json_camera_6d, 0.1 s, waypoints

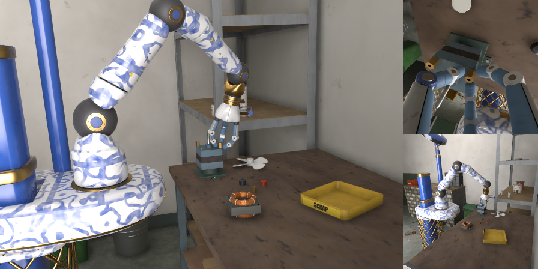R 68 30 1256, -20 91 36, -8 34 -93, 22, tips 0 -19 147, 16 10 147, -17 9 147. Base. Camera 420, -5 -98 -21
{"arm": {"position": [0.068, 0.030, 1.256], "rotation": [0.976, 0.219, -0.008, -0.085, 0.345, -0.935], "gripper": 0.022, "thumb": [0.000, -0.019, 0.147], "index": [0.016, 0.010, 0.147], "middle": [-0.017, 0.009, 0.147]}, "base": [0.000, 0.000, 0.000]}

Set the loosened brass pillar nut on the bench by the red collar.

{"arm": {"position": [0.068, 0.030, 1.256], "rotation": [0.976, 0.217, -0.010, -0.086, 0.341, -0.936], "gripper": 0.021, "thumb": [0.000, -0.019, 0.147], "index": [0.015, 0.009, 0.146], "middle": [-0.018, 0.009, 0.147]}, "base": [0.000, 0.000, 0.000]}
